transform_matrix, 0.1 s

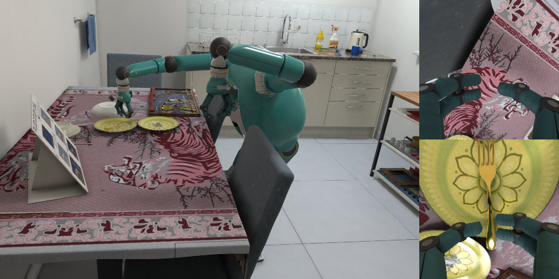R 642 -236 53, -3 -5 -100, 47 -88 4, 17, tips 0 -18 130, 12 16 130, -12 17 130. L 402 498 288, 0 0 -100, 94 34 0, 21, tips 0 20 130, 12 -18 130, -12 -18 130. Base. Camera 805 1587 690, -31 -87 -38, -95 31 6
right matrix: 0.884 0.467 -0.025 0.642 0.465 -0.884 -0.055 -0.236 -0.048 0.037 -0.998 0.053; gripper: 0.017; thumb: 0.000 -0.018 0.130; index: 0.012 0.016 0.130; middle: -0.012 0.017 0.130
left matrix: -0.342 0.940 -0.005 0.402 0.940 0.342 0.000 0.498 0.001 -0.004 -1.000 0.288; gripper: 0.021; thumb: 0.000 0.020 0.130; index: 0.012 -0.018 0.130; middle: -0.012 -0.018 0.130
base: 0.000 0.000 0.000

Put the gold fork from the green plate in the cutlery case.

right matrix: 0.878 0.479 -0.013 0.652 0.478 -0.877 -0.052 -0.233 -0.036 0.040 -0.999 0.047; thumb: 0.000 -0.018 0.129
left matrix: -0.342 0.940 -0.004 0.401 0.940 0.342 -0.002 0.498 0.000 -0.005 -1.000 0.289; gripper: 0.022; thumb: 0.000 0.021 0.130
